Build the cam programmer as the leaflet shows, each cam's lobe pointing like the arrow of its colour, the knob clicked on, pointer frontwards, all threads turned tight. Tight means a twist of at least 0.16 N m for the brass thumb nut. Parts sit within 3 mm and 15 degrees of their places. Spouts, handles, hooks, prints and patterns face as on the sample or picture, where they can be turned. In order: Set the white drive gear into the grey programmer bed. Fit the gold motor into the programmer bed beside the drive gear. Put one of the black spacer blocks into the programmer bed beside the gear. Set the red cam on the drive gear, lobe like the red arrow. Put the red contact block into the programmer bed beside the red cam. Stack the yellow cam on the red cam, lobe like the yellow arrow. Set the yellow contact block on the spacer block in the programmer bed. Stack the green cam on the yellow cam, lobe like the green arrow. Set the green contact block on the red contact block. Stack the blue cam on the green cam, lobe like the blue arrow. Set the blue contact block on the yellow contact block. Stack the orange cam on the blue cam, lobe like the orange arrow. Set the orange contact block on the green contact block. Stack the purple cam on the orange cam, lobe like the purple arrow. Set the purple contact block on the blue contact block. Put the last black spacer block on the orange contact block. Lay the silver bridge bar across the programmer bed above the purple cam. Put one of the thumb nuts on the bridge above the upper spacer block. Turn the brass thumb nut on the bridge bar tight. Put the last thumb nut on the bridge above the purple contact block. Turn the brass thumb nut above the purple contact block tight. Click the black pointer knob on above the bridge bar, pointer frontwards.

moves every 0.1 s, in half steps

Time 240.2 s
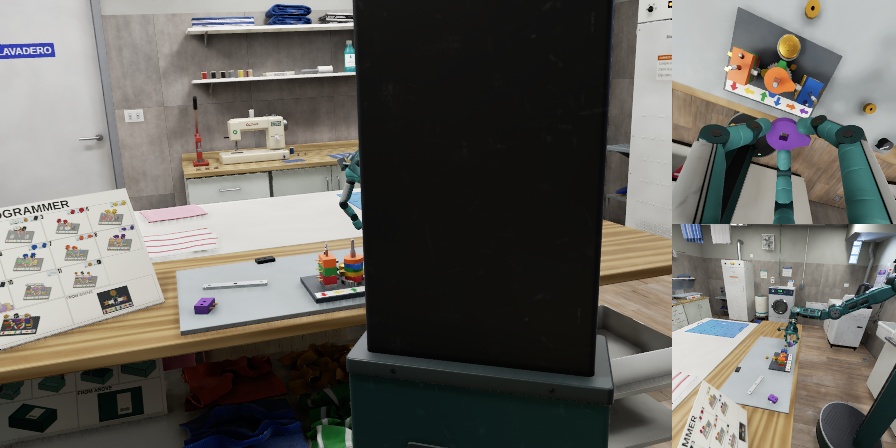C514 R512580563500600500599500514037t500474651i522513651m476514652e538514500

Ri482489491m519487490 B524501566
R498502501i482489491m519487490 B526501571
Ri482489491m519487490 B527502574
Ri482489491m519487490 B527502576
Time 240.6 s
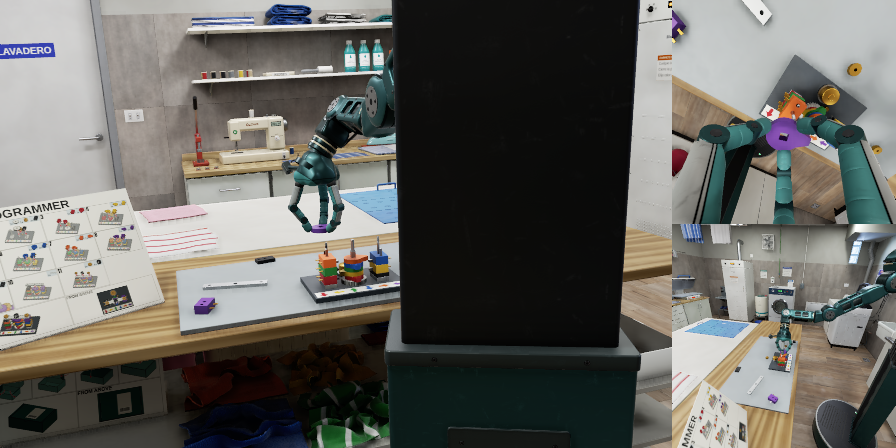C514 R483580564500600500594500535037t500474651i522513651m476514652e522514509

Ri482489491m519487490 B527502572
Ri482489491m519487490 B525502566
Ri482489491m519487490 B522501560
Ri482488491m519487490 B518501549
